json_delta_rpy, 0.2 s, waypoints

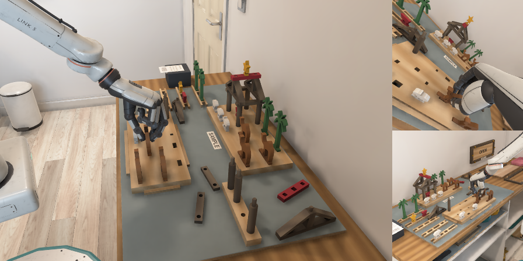R 519 -43 107, -4 -18 -98, 95 -30 1, 7, tips 22 52 176, 34 80 178, 9 81 178, -14 61 79, -31 60 72. Base. Camera 280 -807 630, 40 74 -54, 88 -48 -1

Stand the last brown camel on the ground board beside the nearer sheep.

{"arm": {"position": {"x": 0.4, "y": -0.6, "z": -2.5}, "rotation": {"roll": 0.0, "pitch": 0.2, "yaw": -0.1}, "grip": 0.00, "thumb": {"thumb_x": 1.6, "thumb_y": 13.4, "thumb_z": -4.2}, "index": {"index_x": -1.7, "index_y": -7.6, "index_z": -2.8}, "middle": {"middle_x": -0.6, "middle_y": -7.0, "middle_z": -3.0}, "ring": {"ring_x": -0.2, "ring_y": 0.4, "ring_z": -0.3}, "little": {"little_x": 0.8, "little_y": -0.6, "little_z": 0.6}}}
